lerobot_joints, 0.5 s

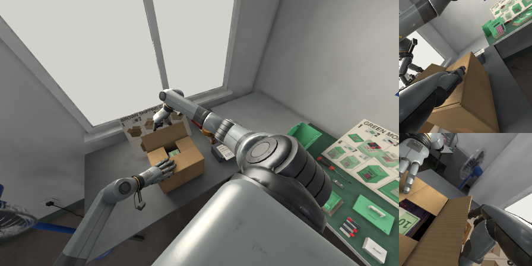R joints 36 38 -16 69 74 -76 -60, 649 -290 225, 4 -1 -100, 40 92 0, 71, tips 15 -13 122, 29 105 124, 6 44 75, -13 40 67. L joints 25 23 -50 82 -110 44 128, 433 -113 144, 5 -20 -98, -15 97 -20, 27, tips 58 -103 74, 33 -141 99, 6 -152 102, -22 -144 97. Torso joints 828. Base. Head -45 48. Camera 105 -56 801, 48 -47 -74, -71 -71 0
{"right_j1.pos": 35.7, "right_j2.pos": 38.2, "right_j3.pos": -16.5, "right_j4.pos": 68.9, "right_j5.pos": 74.5, "right_j6.pos": -75.8, "right_j7.pos": -59.7, "right_grip.pos": 74, "right_thumb_x.pos": 14.6, "right_thumb_y.pos": -12.6, "right_thumb_z.pos": 121.8, "right_index_x.pos": 29.0, "right_index_y.pos": 105.3, "right_index_z.pos": 123.7, "right_middle_x.pos": 5.6, "right_middle_y.pos": 43.8, "right_middle_z.pos": 75.0, "right_ring_x.pos": -13.1, "right_ring_y.pos": 40.0, "right_ring_z.pos": 66.9, "left_j1.pos": 25.5, "left_j2.pos": 22.6, "left_j3.pos": -50.0, "left_j4.pos": 81.5, "left_j5.pos": -110.0, "left_j6.pos": 43.8, "left_j7.pos": 128.4, "left_grip.pos": 28, "left_thumb_x.pos": 57.6, "left_thumb_y.pos": -103.1, "left_thumb_z.pos": 73.7, "left_index_x.pos": 33.1, "left_index_y.pos": -140.9, "left_index_z.pos": 99.0, "left_middle_x.pos": 5.6, "left_middle_y.pos": -152.5, "left_middle_z.pos": 101.9, "left_ring_x.pos": -21.9, "left_ring_y.pos": -144.1, "left_ring_z.pos": 97.0, "t1.pos": 827.7, "forward.pos": 0.0, "left.pos": 0.0, "turn_left.pos": 0.0, "pan.pos": -44.9, "tilt.pos": 47.9}

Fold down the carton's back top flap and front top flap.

{"right_j1.pos": 15.7, "right_j2.pos": 44.0, "right_j3.pos": -11.3, "right_j4.pos": 101.6, "right_j5.pos": 70.8, "right_j6.pos": -73.9, "right_j7.pos": -47.6, "right_grip.pos": 75, "right_thumb_x.pos": 17.9, "right_thumb_y.pos": -13.6, "right_thumb_z.pos": 121.8, "right_index_x.pos": 28.6, "right_index_y.pos": 105.5, "right_index_z.pos": 124.0, "right_middle_x.pos": 5.6, "right_middle_y.pos": 43.8, "right_middle_z.pos": 74.9, "right_ring_x.pos": -13.0, "right_ring_y.pos": 39.7, "right_ring_z.pos": 67.0, "left_j1.pos": 25.9, "left_j2.pos": 22.6, "left_j3.pos": -50.4, "left_j4.pos": 81.3, "left_j5.pos": -111.3, "left_j6.pos": 44.4, "left_j7.pos": 130.1, "left_grip.pos": 27, "left_thumb_x.pos": 57.7, "left_thumb_y.pos": -103.1, "left_thumb_z.pos": 73.6, "left_index_x.pos": 33.1, "left_index_y.pos": -142.9, "left_index_z.pos": 95.0, "left_middle_x.pos": 5.6, "left_middle_y.pos": -146.4, "left_middle_z.pos": 108.3, "left_ring_x.pos": -22.1, "left_ring_y.pos": -143.6, "left_ring_z.pos": 97.5, "t1.pos": 827.3, "forward.pos": -0.1, "left.pos": 0.0, "turn_left.pos": 0.0, "pan.pos": -44.9, "tilt.pos": 47.9}
